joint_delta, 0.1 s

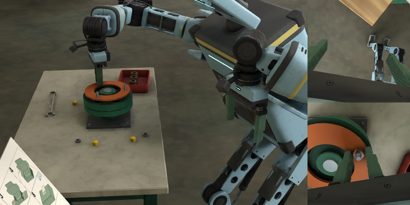R joints 135 56 -97 102 100 -95 54, 507 -311 132, 0 0 -100, -14 -99 0, 25. L joints 153 78 -89 118 -66 116 -134, 361 393 249, 0 0 -100, 0 -100 0, 110. Torso joints 376. Base. Camera 993 1224 817, -38 -82 -44, -90 43 -2

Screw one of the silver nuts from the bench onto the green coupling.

R478502528501490488217500
